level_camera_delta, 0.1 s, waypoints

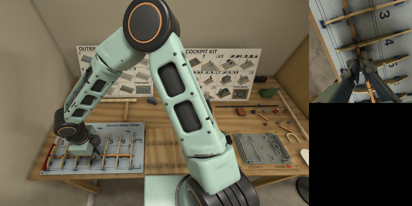R -256 644 218, 0 100 0, -1 0 100, 7. Base. Head -1 52. Camera 1536, 0 78 62, 100 0 0

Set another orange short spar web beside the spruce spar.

R500501500500501500514 B500500500 E503500
